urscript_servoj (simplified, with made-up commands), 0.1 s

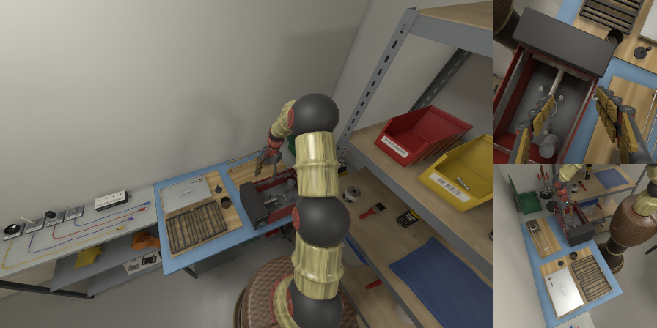R joints 15 37 9 94 12 52 33, 598 -106 235, -14 21 -97, 83 55 -1, 76. Torso joints 412. Base. Camera 55 167 1050, 62 -19 -76, -29 -96 0
servoj([0.2645, 0.6417, 0.1636, 1.6375, 0.2077, 0.8999, 0.5723])
rq_move(108)
set_torso([0.412])
set_base([0.000, 0.000, 0.0000])

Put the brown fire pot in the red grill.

servoj([0.2555, 0.6084, 0.1788, 1.6790, 0.3221, 0.8684, 0.7377])
set_base([0.000, 0.000, -0.0003])
